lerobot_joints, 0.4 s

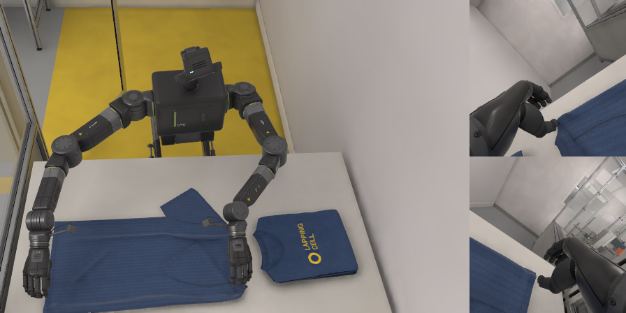R joints 98 55 -84 44 97 -30 -13, 739 -567 897, 42 -4 -91, 90 -9 42, 36, tips 15 21 124, 21 72 125, 4 72 125, -13 73 122, -27 75 109. L joints 103 12 -97 57 42 -44 64, 797 47 897, 42 -4 -90, -90 8 -43, 36, tips 15 -21 124, 21 -72 126, 4 -72 125, -13 -73 121, -27 -75 109. Torso joints 167. Base. Camera 1558 -227 2465, -62 19 -76, 20 98 8
{"right_j1.pos": 97.5, "right_j2.pos": 55.3, "right_j3.pos": -83.7, "right_j4.pos": 43.7, "right_j5.pos": 97.1, "right_j6.pos": -29.5, "right_j7.pos": -12.8, "right_grip.pos": 38, "right_thumb_x.pos": 15.2, "right_thumb_y.pos": 21.1, "right_thumb_z.pos": 124.5, "right_index_x.pos": 21.1, "right_index_y.pos": 72.3, "right_index_z.pos": 125.4, "right_middle_x.pos": 4.0, "right_middle_y.pos": 72.4, "right_middle_z.pos": 125.3, "right_ring_x.pos": -12.6, "right_ring_y.pos": 73.0, "right_ring_z.pos": 121.9, "right_little_x.pos": -27.5, "right_little_y.pos": 74.7, "right_little_z.pos": 109.1, "left_j1.pos": 103.3, "left_j2.pos": 12.4, "left_j3.pos": -96.5, "left_j4.pos": 56.7, "left_j5.pos": 42.3, "left_j6.pos": -44.2, "left_j7.pos": 64.3, "left_grip.pos": 38, "left_thumb_x.pos": 14.9, "left_thumb_y.pos": -21.1, "left_thumb_z.pos": 124.1, "left_index_x.pos": 21.0, "left_index_y.pos": -72.4, "left_index_z.pos": 125.6, "left_middle_x.pos": 3.7, "left_middle_y.pos": -72.3, "left_middle_z.pos": 125.4, "left_ring_x.pos": -12.6, "left_ring_y.pos": -73.2, "left_ring_z.pos": 121.4, "left_little_x.pos": -27.5, "left_little_y.pos": -74.8, "left_little_z.pos": 109.4, "t1.pos": 167.4, "forward.pos": 0.0, "left.pos": 0.0, "turn_left.pos": 0.0}

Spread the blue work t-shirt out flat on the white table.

{"right_j1.pos": 97.8, "right_j2.pos": 56.1, "right_j3.pos": -84.0, "right_j4.pos": 44.9, "right_j5.pos": 96.6, "right_j6.pos": -29.9, "right_j7.pos": -11.7, "right_grip.pos": 33, "right_thumb_x.pos": 15.2, "right_thumb_y.pos": 26.0, "right_thumb_z.pos": 124.0, "right_index_x.pos": 21.1, "right_index_y.pos": 70.2, "right_index_z.pos": 125.3, "right_middle_x.pos": 4.0, "right_middle_y.pos": 71.3, "right_middle_z.pos": 125.3, "right_ring_x.pos": -12.6, "right_ring_y.pos": 70.0, "right_ring_z.pos": 121.9, "right_little_x.pos": -27.5, "right_little_y.pos": 71.7, "right_little_z.pos": 109.1, "left_j1.pos": 103.5, "left_j2.pos": 13.0, "left_j3.pos": -96.4, "left_j4.pos": 58.4, "left_j5.pos": 42.1, "left_j6.pos": -45.1, "left_j7.pos": 64.9, "left_grip.pos": 34, "left_thumb_x.pos": 15.4, "left_thumb_y.pos": -25.1, "left_thumb_z.pos": 123.6, "left_index_x.pos": 21.0, "left_index_y.pos": -68.9, "left_index_z.pos": 125.1, "left_middle_x.pos": 3.7, "left_middle_y.pos": -71.2, "left_middle_z.pos": 124.9, "left_ring_x.pos": -12.6, "left_ring_y.pos": -70.2, "left_ring_z.pos": 121.4, "left_little_x.pos": -27.5, "left_little_y.pos": -71.8, "left_little_z.pos": 109.4, "t1.pos": 167.5, "forward.pos": 0.0, "left.pos": 0.0, "turn_left.pos": 0.0}
